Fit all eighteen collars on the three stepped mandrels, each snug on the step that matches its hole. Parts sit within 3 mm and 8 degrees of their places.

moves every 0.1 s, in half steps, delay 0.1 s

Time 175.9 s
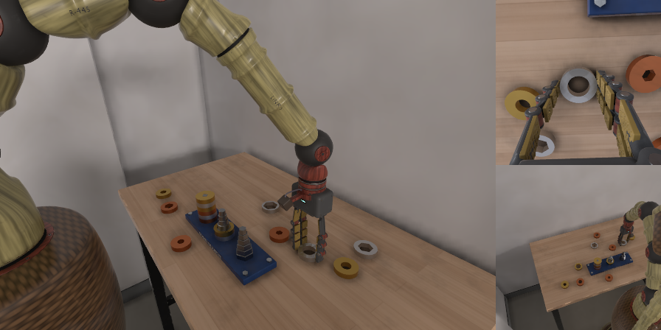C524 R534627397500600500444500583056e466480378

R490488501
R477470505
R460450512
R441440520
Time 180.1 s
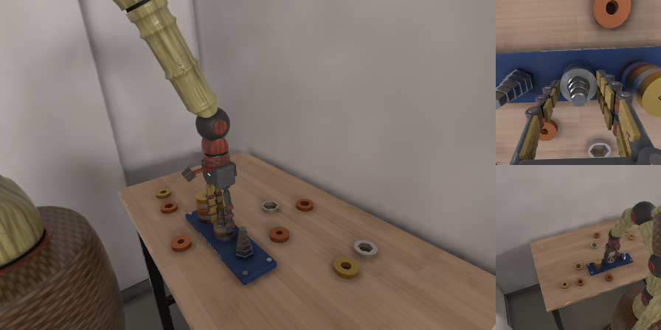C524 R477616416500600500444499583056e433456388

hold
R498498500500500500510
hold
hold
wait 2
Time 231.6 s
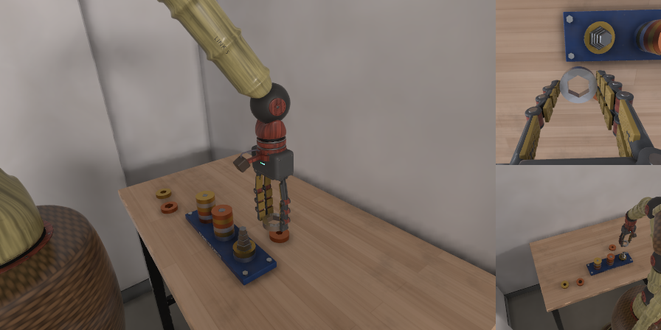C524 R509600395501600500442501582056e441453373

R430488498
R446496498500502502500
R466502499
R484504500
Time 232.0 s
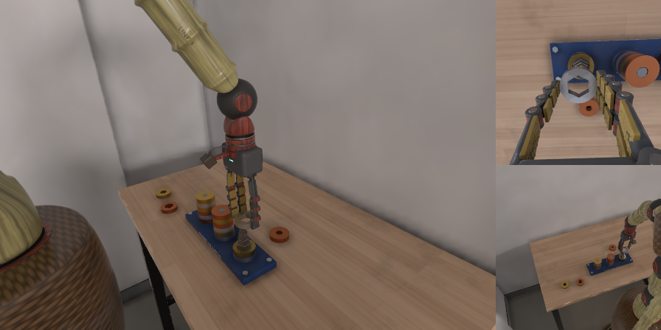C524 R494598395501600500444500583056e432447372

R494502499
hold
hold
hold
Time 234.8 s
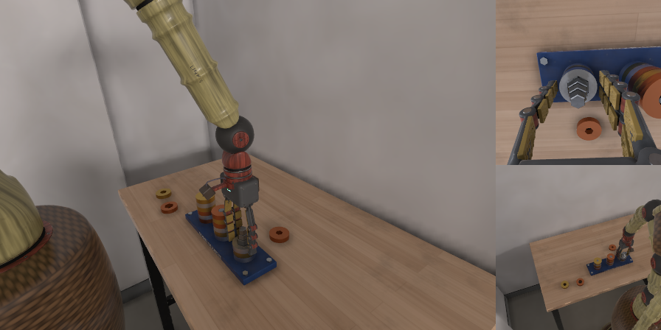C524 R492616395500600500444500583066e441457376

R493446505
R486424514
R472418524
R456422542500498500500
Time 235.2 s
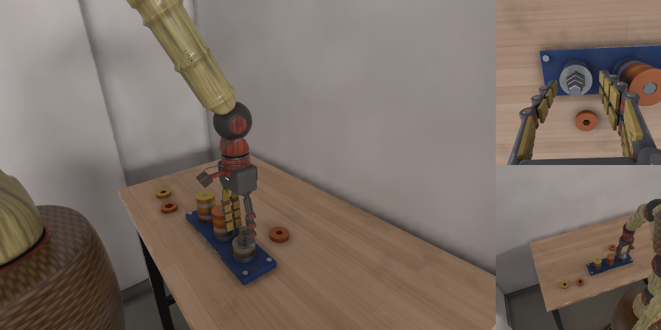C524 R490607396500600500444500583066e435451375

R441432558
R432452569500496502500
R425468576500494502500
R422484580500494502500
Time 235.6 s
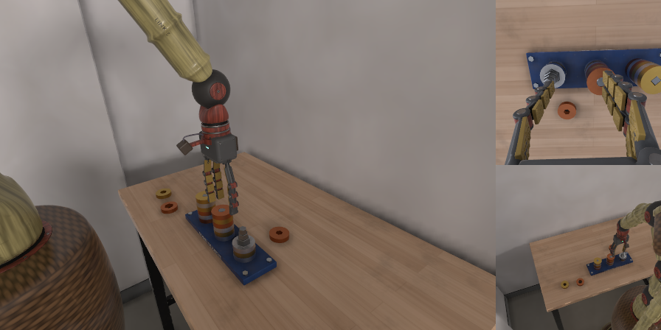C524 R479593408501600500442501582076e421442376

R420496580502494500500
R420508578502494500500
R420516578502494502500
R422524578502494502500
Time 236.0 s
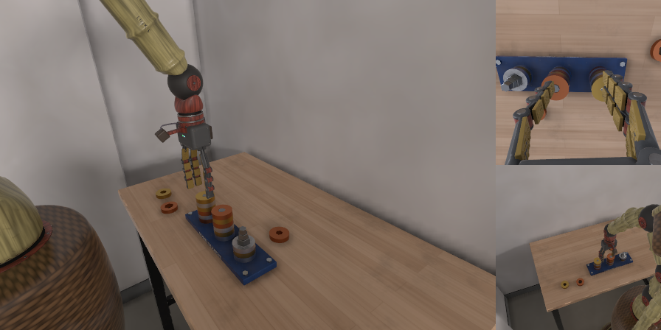C524 R462592425501600499439501579076e412441382

R425528576502494502500
R427534574502494502500
R427540572504494503500
R427548571504494503500
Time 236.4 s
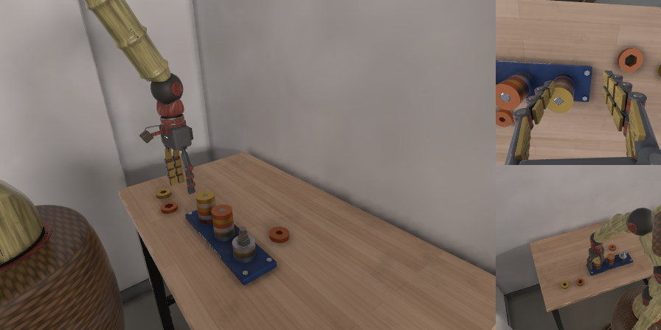C524 R446598442501600499436502576076e408444393

R432552567502494500500
R439558560502494500500
R448560551
R463556535504498503500
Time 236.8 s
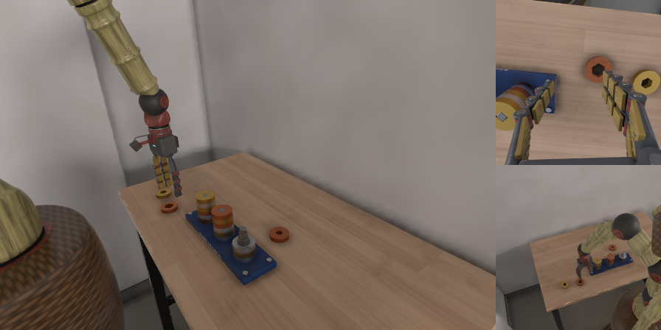C524 R431609456501600499432502574076e405451407

R477546521504498503500
R489532508
R496520501502498500500
hold
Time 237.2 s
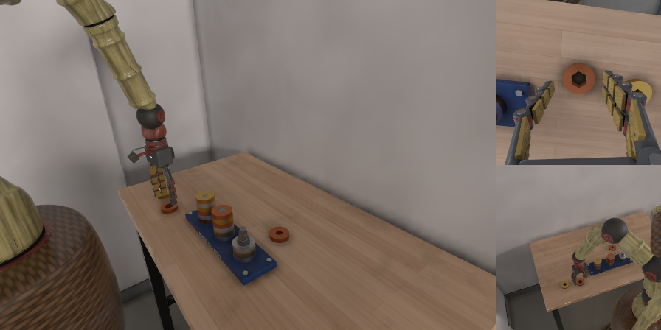C524 R425620462500600500431500573076e405459415

hold
hold
R500498498
hold
R505498497
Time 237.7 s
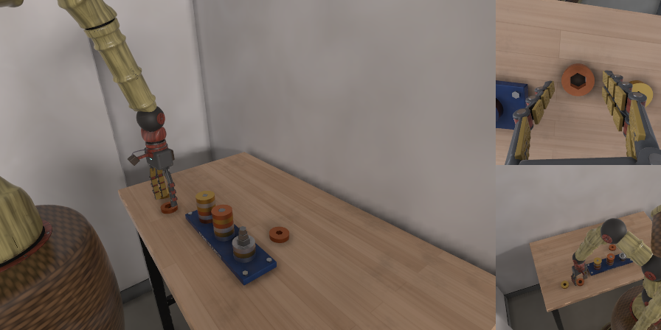C524 R425621462500600500431500572076e405460416

R505498497
R503498496
hold
hold
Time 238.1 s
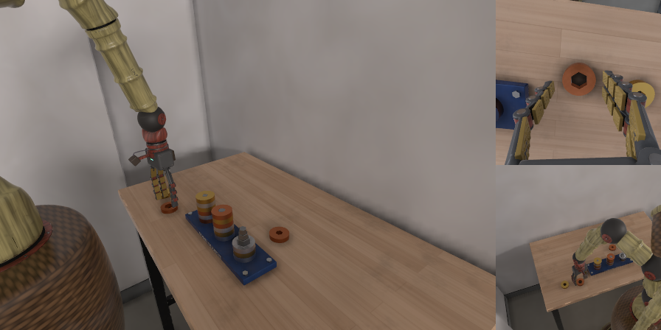C524 R425622462500600500431500572076e406460416

R500514498
R500530500500502500464
R500532500
R500520498
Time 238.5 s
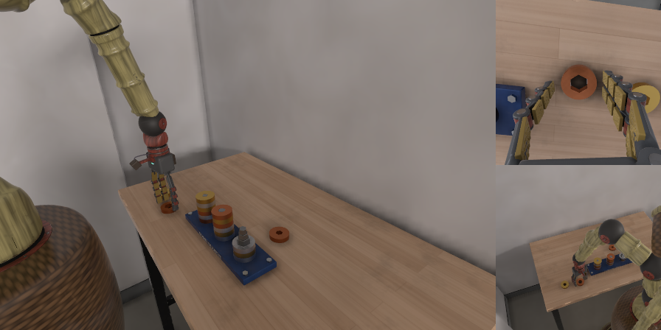C524 R425626463500600500431500573076e407462418

hold
R499498496
hold
hold
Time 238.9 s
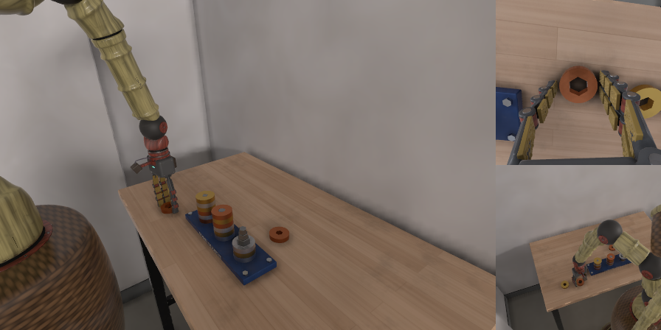C524 R425628462500600500431500573063e407464420

hold
hold
hold
hold
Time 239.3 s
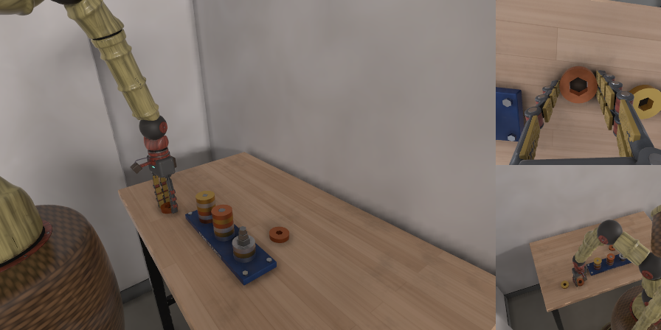C524 R425628462500600500431500573057e407464420

R503476494
R505452491
R514430484
R524420473
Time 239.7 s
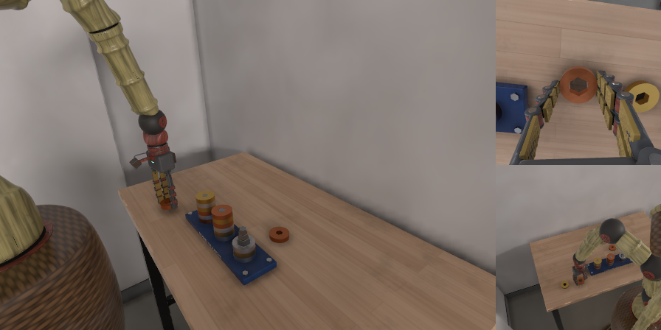C524 R426622462500600500431500573057e406461417

R538418459500502500500
R550424446
R557436439498504500500
R564446434498506500500
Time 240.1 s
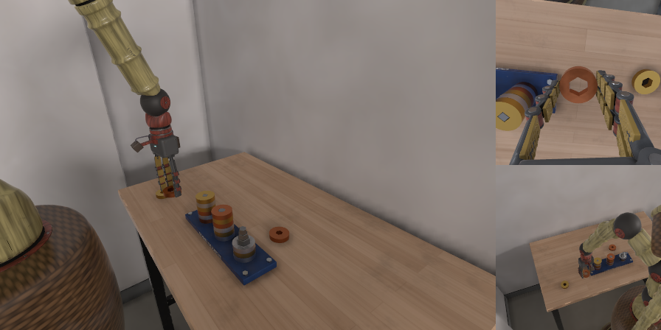C524 R435606452500600501432499574057e406450403

R567456429498506500500
R569464427
R571470425498506498500
R573474426498508498500
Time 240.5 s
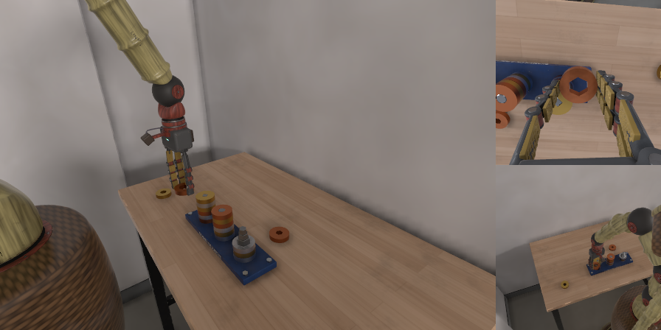C524 R450598438500600501435499576057e410444391

R573480424498506498500
R574486422498506498500
R574490422498506500500
R574494422498506500500
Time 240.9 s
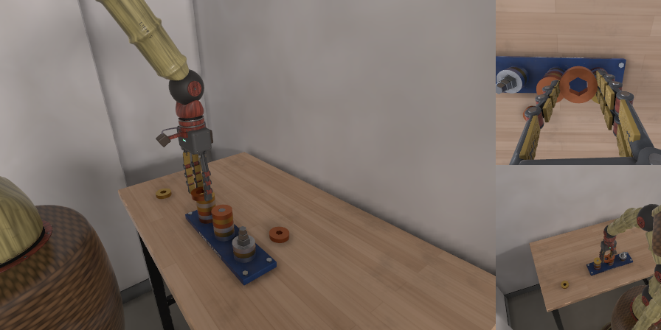C524 R464594424500600501439500579057e414442382

R573498424498506498500
R571502423498506498500
R567506427498504498500
R562510434498502498500
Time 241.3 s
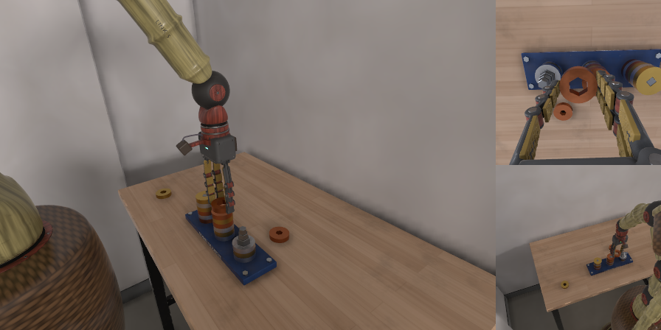C524 R480595407500600501442499582057e422443376

R550514448498502498500
R536516463
R519514478498502498500
R508508489
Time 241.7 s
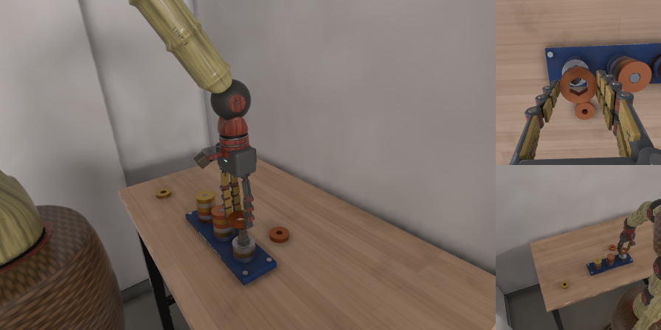C524 R492599395500600500444500583057e430446373

R501502496
hold
hold
hold
hold
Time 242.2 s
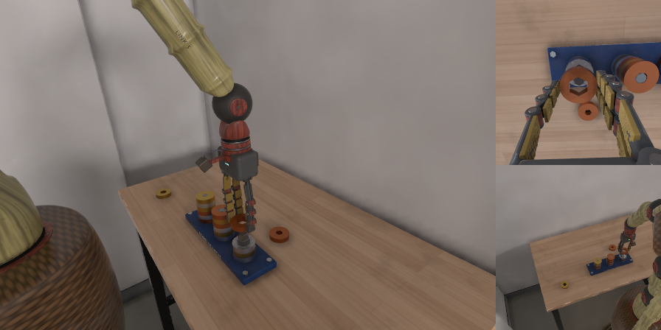C524 R492600395501600500444501583057e431448373

hold
R496494501
hold
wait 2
R496514499
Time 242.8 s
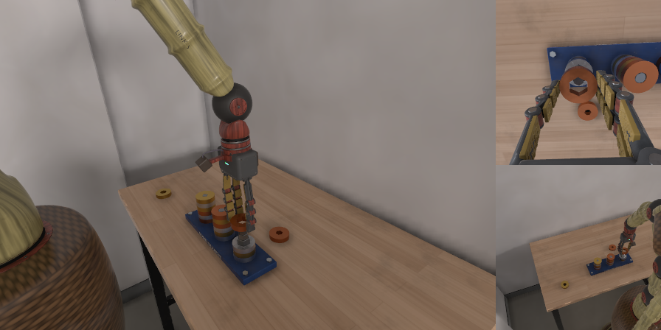C524 R492600395501600500444501583057e431447373

R496532499500500502500
R496540499
R498534500
R496524499
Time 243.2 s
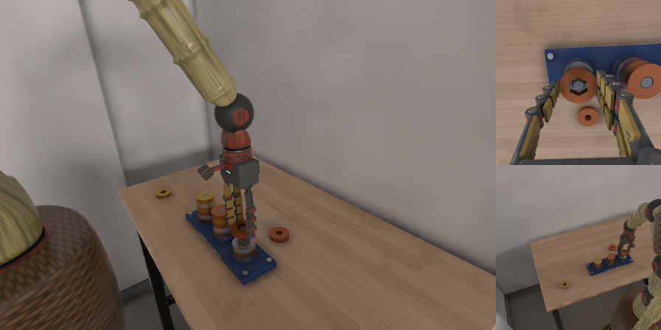C524 R492606395499600499444500583057e436451374

R496514499
R496510499
R498510500
R498508500
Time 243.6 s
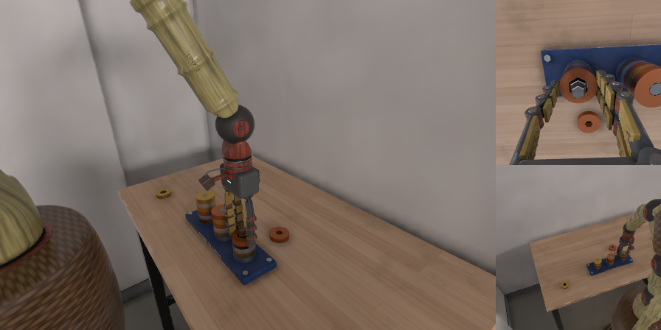C524 R492611395500600500444500583057e438454375

R496504499
R496498499
hold
hold
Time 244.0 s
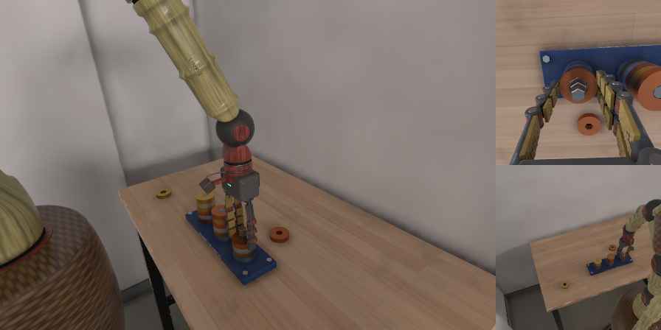C524 R492613395500600500444500583057e439455376

R498498500500500500510
hold
hold
hold
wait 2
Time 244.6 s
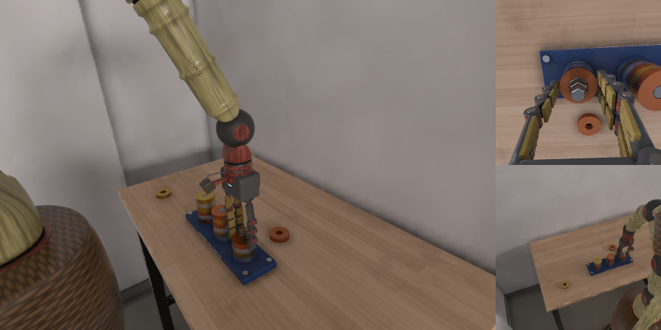C524 R492613395500600500444500583062e440455376

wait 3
R496496499
hold
hold
R496474501500500500509
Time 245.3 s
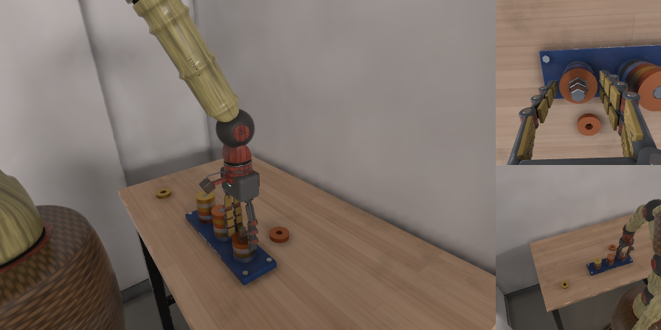C524 R492613395500600500444500583067e439455376

R491450507
R481432520
R467430534
R454436554
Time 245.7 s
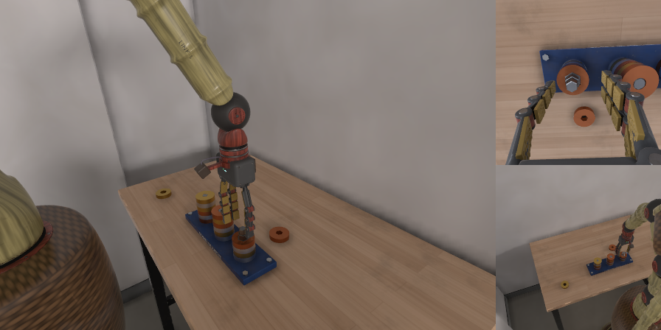C524 R489603398500600500444500583076e433450375

R442450568
R434468578500498500500
R432482581
R430492581
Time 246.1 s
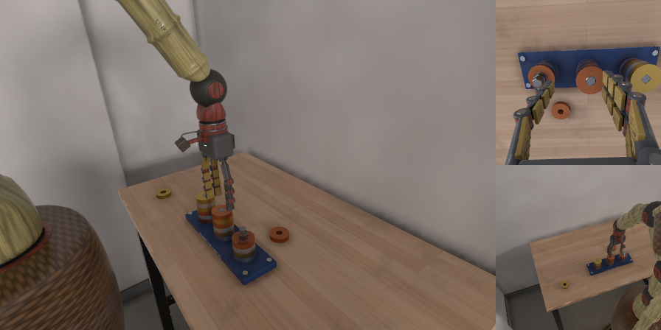C524 R477594413501600499444501583076e421443378

R430498581502498502500
R430506581
R432512581
R432516581502498500500
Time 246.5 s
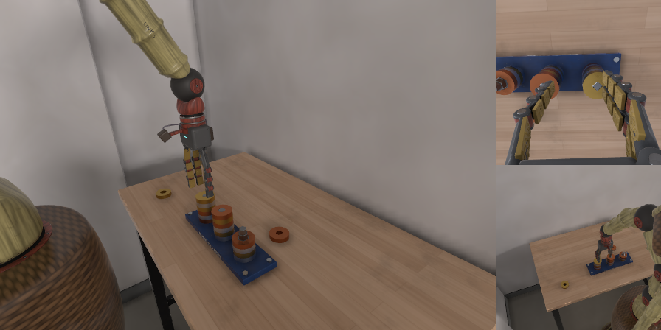C524 R462594430501600499443501582076e415443385

R432518581
R432522579502498502500
R432524577504496503500
R432528577
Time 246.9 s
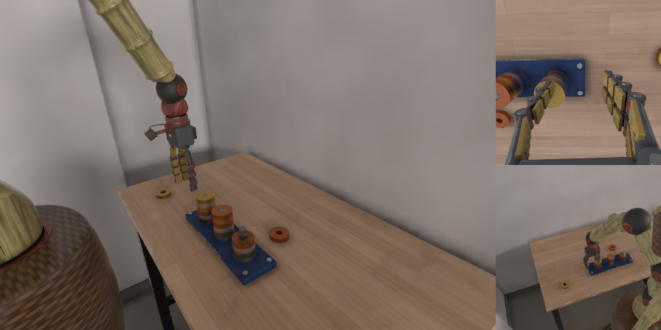C524 R447599448501600498442502581076e410446396

R434528578
R435532576502498500500
R435534576
R437536576502498502500
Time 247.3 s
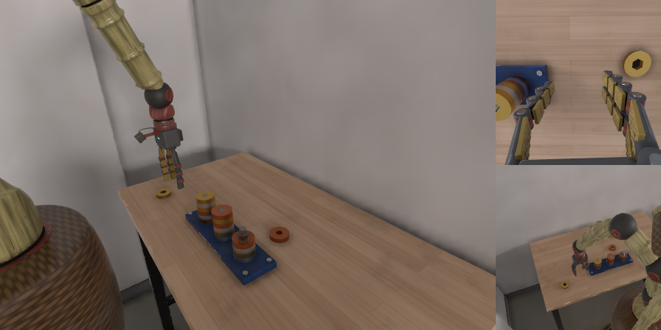C524 R432606465501600499440502580076e406451408

R437538574
R442540569
R449540561504498501500
R459536549
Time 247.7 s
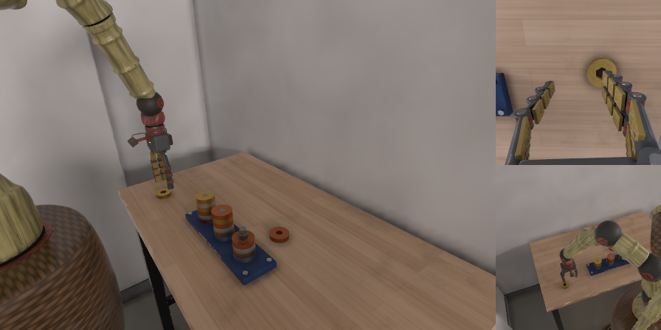C524 R419614481501600499440501580076e401459421

R469530534
R483520518
R493512507
R498504500
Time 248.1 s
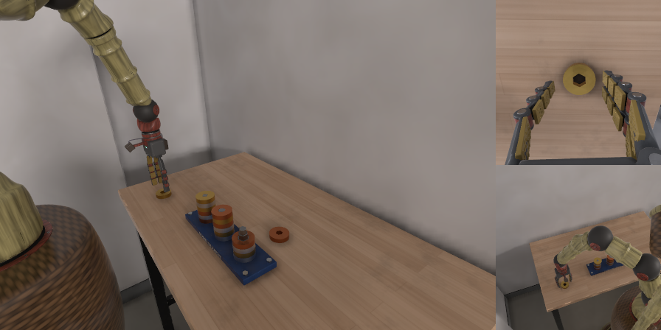C524 R413621488501600500439501580076e398466428

R500500498
R500498498
hold
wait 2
R503496496
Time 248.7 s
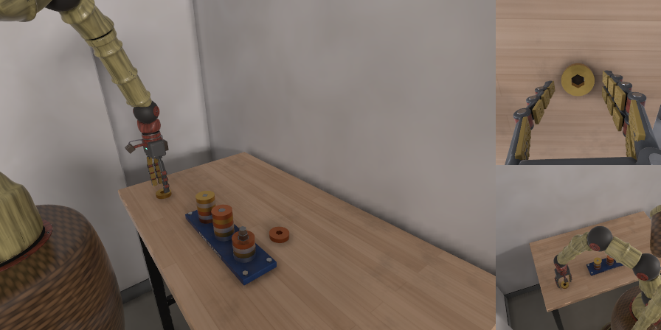C524 R413621488500600500439500579076e398466428

hold
hold
R501496496
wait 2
R500514498
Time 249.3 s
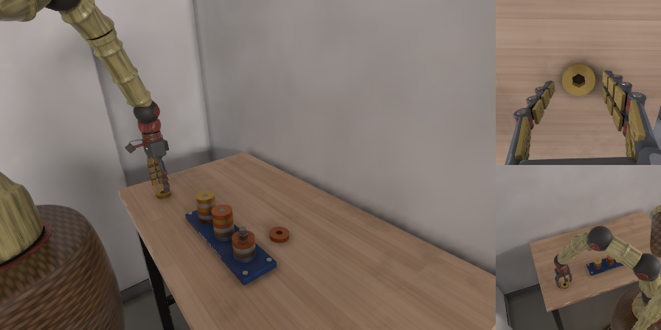C524 R413621488500600500439500580076e398466428

R500530498500498500464
R500530498
R500518500
hold
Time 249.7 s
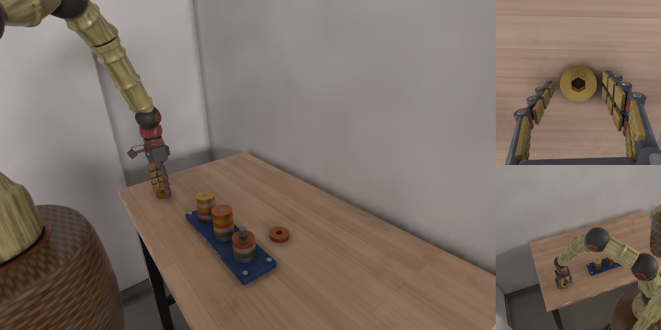C524 R414627488500600500439500579076e399470431

hold
R501494496
hold
hold
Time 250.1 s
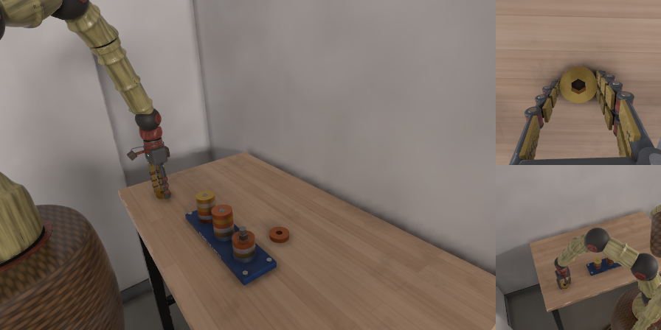C524 R413628488500600500439500579057e399471431

R503476494
R507452491
R517432478
R528426462
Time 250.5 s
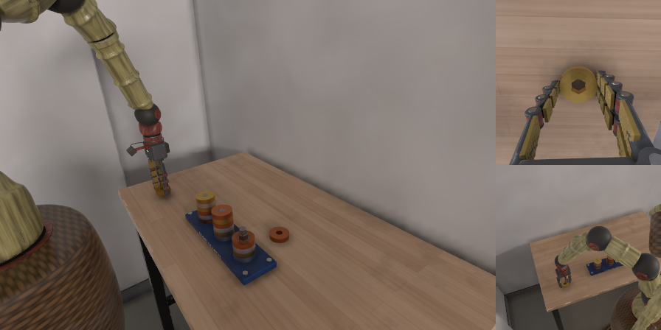C524 R414623487500600500439500579057e399467429

R542428445
R553436437
R559448428498502500500
R561456424
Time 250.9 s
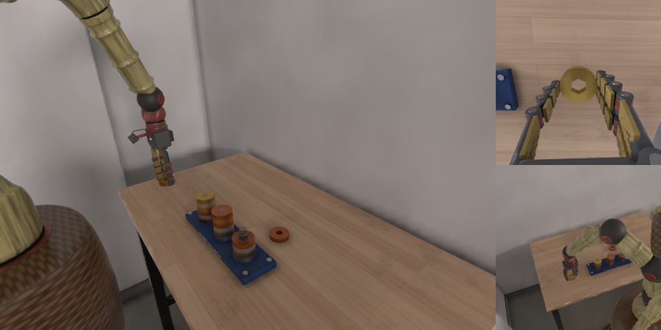C524 R423609477500600501439499579057e401456416

R562464422498502500500
R564470420
R564474418
R566476418498502498500
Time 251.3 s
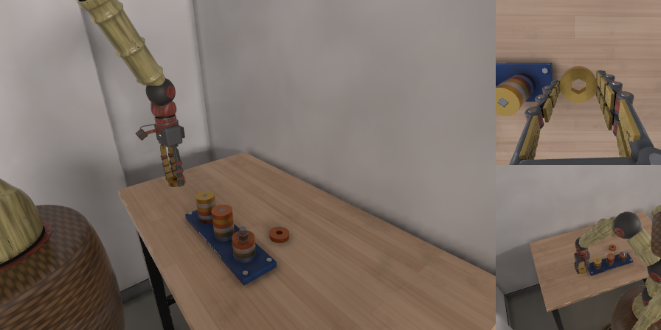C524 R438601459500600501440499580057e406449404

R566480416
R566484417498502500500
R566486416
R568488417498502498500
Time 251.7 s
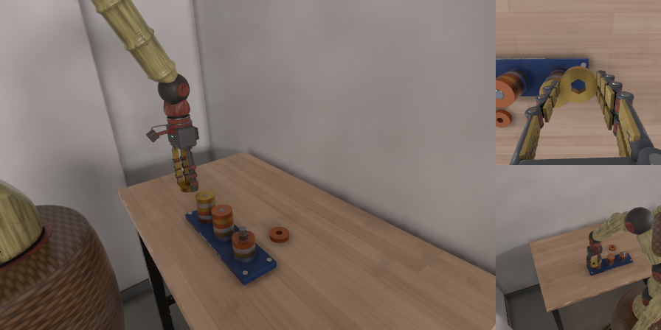C524 R451598444500600501441499581057e411445393

R568490417
R566492417498502498500
R566494416
R568496419
